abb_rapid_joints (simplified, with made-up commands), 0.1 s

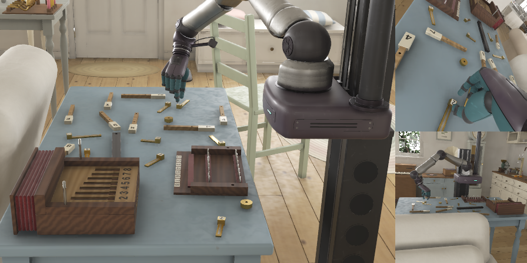R joints 70 72 14 50 12 82 -135, 363 -464 823, -2 -3 -100, 38 93 -4, 10, tips 15 29 124, 15 64 125, 6 43 75, -10 41 66, -22 39 60. Torso joints 694. Base. Camera 397 1419 1431, -5 -93 -36, -100 4 2
MoveAbsJ [69.8,72.4,14.0,50.1,12.4,81.9,-134.8], v10, fine, tool0;
g_MoveTo 10.0;
Set_thumb [15.1,28.8,124.5];
Set_index [15.2,64.3,125.3];
Set_middle [6.1,43.4,74.7];
Set_ring [-10.2,40.5,65.9];
Set_little [-21.6,39.1,59.9];
Set_torso [694.4];
Set_base [0.0,0.0,0.0];

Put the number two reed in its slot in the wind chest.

MoveAbsJ [69.7,73.1,13.9,48.9,12.2,82.2,-134.9], v50, fine, tool0;
g_MoveTo 10.2;
Set_thumb [15.3,28.6,124.5];
Set_index [15.5,64.9,125.5];
Set_middle [6.0,43.4,75.0];
Set_ring [-10.4,39.8,66.2];
Set_little [-21.4,39.1,60.1];
